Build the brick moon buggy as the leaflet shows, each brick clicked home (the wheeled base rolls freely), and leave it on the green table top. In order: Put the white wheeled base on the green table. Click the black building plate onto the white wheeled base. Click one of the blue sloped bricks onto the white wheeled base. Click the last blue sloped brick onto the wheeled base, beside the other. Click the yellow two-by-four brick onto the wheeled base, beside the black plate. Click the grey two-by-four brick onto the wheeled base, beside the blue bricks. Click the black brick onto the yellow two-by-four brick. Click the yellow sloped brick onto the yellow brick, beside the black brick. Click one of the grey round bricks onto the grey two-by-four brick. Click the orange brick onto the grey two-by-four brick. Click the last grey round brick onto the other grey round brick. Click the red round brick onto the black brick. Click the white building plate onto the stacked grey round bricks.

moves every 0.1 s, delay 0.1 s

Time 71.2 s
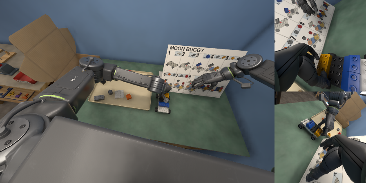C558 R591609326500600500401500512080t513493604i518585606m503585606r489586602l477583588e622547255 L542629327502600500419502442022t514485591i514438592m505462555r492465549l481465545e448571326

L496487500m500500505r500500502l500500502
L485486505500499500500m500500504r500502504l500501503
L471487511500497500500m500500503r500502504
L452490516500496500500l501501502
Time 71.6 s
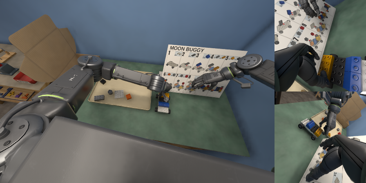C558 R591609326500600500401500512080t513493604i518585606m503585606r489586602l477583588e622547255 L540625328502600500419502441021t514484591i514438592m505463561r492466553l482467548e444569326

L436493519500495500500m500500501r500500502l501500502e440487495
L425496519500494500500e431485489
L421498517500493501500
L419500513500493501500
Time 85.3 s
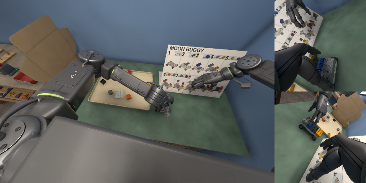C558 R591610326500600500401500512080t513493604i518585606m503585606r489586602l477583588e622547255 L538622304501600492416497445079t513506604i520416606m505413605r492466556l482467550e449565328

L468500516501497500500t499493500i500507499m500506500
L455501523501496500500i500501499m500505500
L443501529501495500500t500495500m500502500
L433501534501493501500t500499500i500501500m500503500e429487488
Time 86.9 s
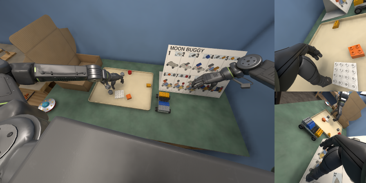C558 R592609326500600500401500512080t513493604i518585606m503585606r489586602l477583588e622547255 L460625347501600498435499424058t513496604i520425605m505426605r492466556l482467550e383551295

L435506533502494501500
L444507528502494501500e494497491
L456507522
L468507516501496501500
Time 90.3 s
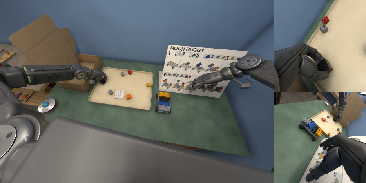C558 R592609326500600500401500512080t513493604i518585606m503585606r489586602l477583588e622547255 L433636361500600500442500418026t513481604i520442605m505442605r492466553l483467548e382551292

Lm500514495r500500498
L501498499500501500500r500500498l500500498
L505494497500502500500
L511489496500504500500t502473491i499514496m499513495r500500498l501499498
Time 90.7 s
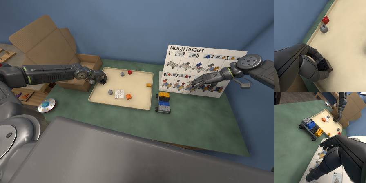C558 R592609326500600500401500512080t513493604i518585606m503585606r489586602l477583588e622547255 L433636361500600500442500419026t513481604i519443606m506443605r492466551l482467546e382551292

L523484492501507500500
L536482488501511499500
L550481483500515500500r499499498l500500498
L562481480500518500500e514495522
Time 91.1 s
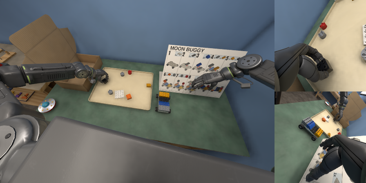C558 R592609326500600500401500512080t513493604i518585606m503585606r489586602l477583588e622547255 L441631359500600501435500424026t513481604i520443606m505443605r492466549l483466545e382550293

L569482478500521500500e519494528
L573483476500522500500r500499499l500499500e524493533
L574485475500523500500
L574487475500523500500
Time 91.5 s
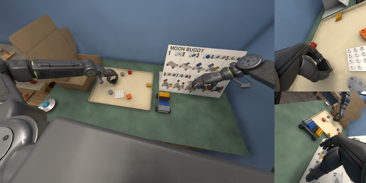C558 R592609326500600500401500512080t513493604i518585606m503585606r489586602l477583588e622547255 L462626352500600501420500440026t513481604i520443606m505443605r492465548l482466543e389548303

L574488475500523499500
L575489475500522499500
L575490475499522499500e551494540
L575490475499522500500
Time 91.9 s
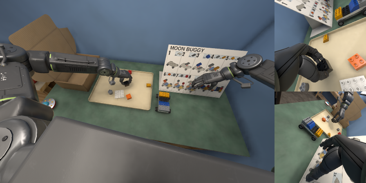C558 R592609326500600500401500512080t513493604i518585606m503585606r489586602l477583588e622547255 L486622345500600501408500462026t513481604i520443606m505443605r492465547l482465543e402547315

L575491476500523500500
L575493475500523499500
L575494475500523499500
L574495475500522499500e568502522
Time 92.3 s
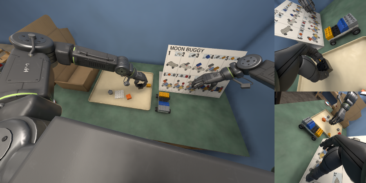C558 R592610326500600500401500512080t513493604i518585606m503585606r489586602l477583588e622547255 L510620337499600500401499486026t513481604i520443606m505443605r492465547l482465543e422547325

L568497477500521499500e566504516
L560500480500518499500
L547502484500515499500
L535504487500511499500
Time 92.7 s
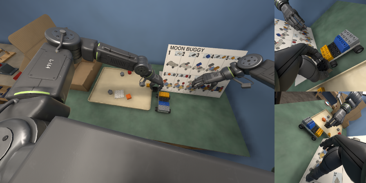C558 R591609326500600500401500512080t513493604i518585606m503585606r489586602l477583588e622547255 L531619331499600500400499508026t513481604i520443606m505443605r492465547l482465543e441548330

L522504492501507499500
L512505494
hold
hold
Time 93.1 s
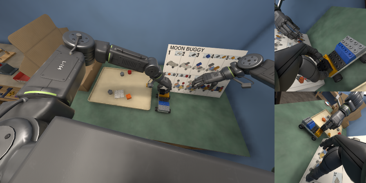C558 R591609326500600500401500512080t513493604i518585606m503585606r489586602l477583588e622547255 L539620328500600501401500516026t513481604i520443606m505443605r492465547l482465543e447550330

hold
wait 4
L498500500
hold
hold
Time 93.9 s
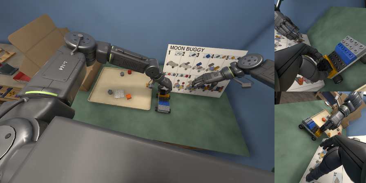C558 R591609326500600500401500512080t513493604i518585606m503585606r489586602l477583588e622547255 L539621328500600501401500516026t513481604i520443606m505443605r492465547l482465543e446550330

L498499499
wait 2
Li498514495m500512496r500499499l500499499
L499500499499500500500
L500502499498499500500
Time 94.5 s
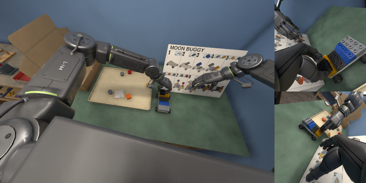C558 R591609326500600500401500512080t513493604i518585606m503585606r489586602l477583588e622547255 L538621328500600501401500516026t513481604i520443605m506442605r492464547l482465543e446550330

L500504499497499500500
L500504499
L499504499
L499503500
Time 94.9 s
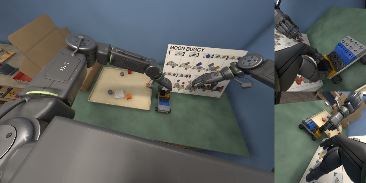C558 R591609326500600500401500512080t513493604i518585606m503585606r489586602l477583588e622547255 L539622328500600498401500515026t512481604i520443605m506442605r492464547l482464542e447552330

L499503499
hold
hold
hold
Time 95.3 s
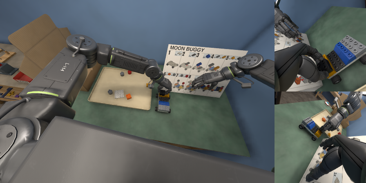C558 R592609326500600500401500512080t513493604i518585606m503585606r489586602l477583588e622547255 L539623328500600498401500515026t512481604i520443605m506443605r492464547l482464542e447552330

hold
hold
L499499499
L499497499
L499497500499499500500
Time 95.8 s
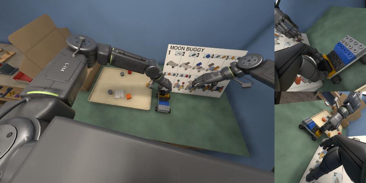C558 R592609326500600500401500512080t513493604i518585606m503585606r489586602l477583588e622547255 L539622328500600498401500515026t512481604i520443605m506443605r492464547l482464542e447552330

L498498500498498500500
hold
L498500499
L499501499
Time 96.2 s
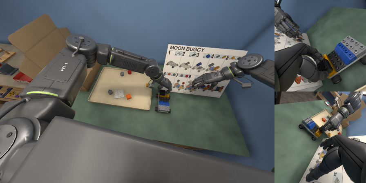C558 R591609326500600500401500512080t513493604i518585606m503585606r489586602l477583588e622547255 L539622328500600496401500514026t512481604i520443605m506442605r492464547l482464542e446552330

L499502499
L499502499
Lt504473491
hold
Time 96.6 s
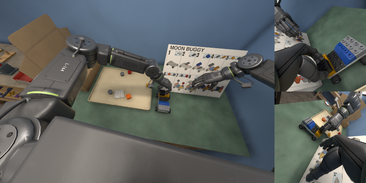C558 R591609326500600500401500512080t513493604i518585606m503585606r489586602l477583588e622547255 L539622328500600496401500513026t513481604i520443605m506442605r492464547l482464542e447553330

hold
hold
hold
L499505499499501500500t504464485i497519494m499517493
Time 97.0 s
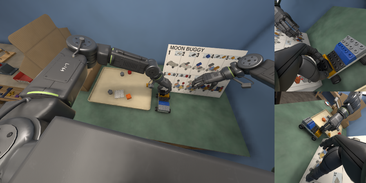C558 R591609326500600500401500512080t513493604i518585606m503585606r489586602l477583588e622547255 L539623328500600496401500513026t513481604i520443605m506443605r492464547l482464542e447553330

L499509499t505462483i497520493m499518492
L499513499
L499515500t505462482
L499513500
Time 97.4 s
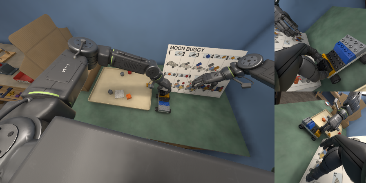C558 R592609327500600500401500512080t513493604i518585606m503585606r489586602l477583588e622547256 L539624329500600496401501514025t513481604i519443605m507443604r492464547l482464542e447555330

L498511499
L498506499
L498501500e500497500
L498500500
